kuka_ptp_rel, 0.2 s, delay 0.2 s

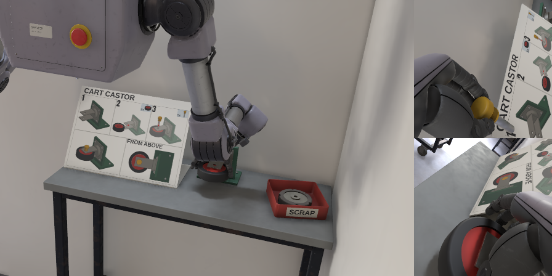R joints 11 10 85 48 -96 -88, 430 -237 84, 0 2 -100, -2 100 2, 96, tips 18 -11 123, 27 119 116, 5 108 124, -16 103 121, -43 114 94. L joints 21 30 122 58 -102 -18, 486 291 371, 0 0 -100, -67 74 0, 5, tips 14 -38 122, 22 -63 125, 5 -54 124, -11 -53 122, -30 -55 110. Torso joints 635. Base. Camera -872 -502 744, 90 21 -38, 26 -96 9

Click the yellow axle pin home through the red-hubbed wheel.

R: PTP_REL {A1 0.08, A2 -0.10, A3 -0.20, A4 -0.11, A5 0.08, A6 -0.10}
R: GRIP(94.1)
R: SET_thumb({thumb_x -0.4, thumb_y -3.6, thumb_z -0.2})
R: SET_middle({middle_x 0.0, middle_y 2.6, middle_z 0.2})
R: SET_ring({ring_x -1.0, ring_y 2.7, ring_z 0.0})
L: GRIP(0.0)
